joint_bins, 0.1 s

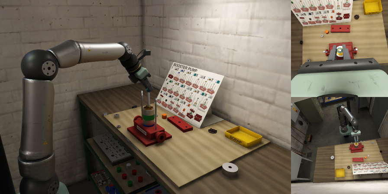R joints -39 6 -17 91 -14 51 28, 569 177 258, 58 1 -82, 1 -100 0, 18. Torso joints 321. Base. Camera 27 -688 597, 48 80 -35, 85 -52 -1

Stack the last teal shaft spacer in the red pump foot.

128 128 128 130 127 126 129 33 128 128 128 128
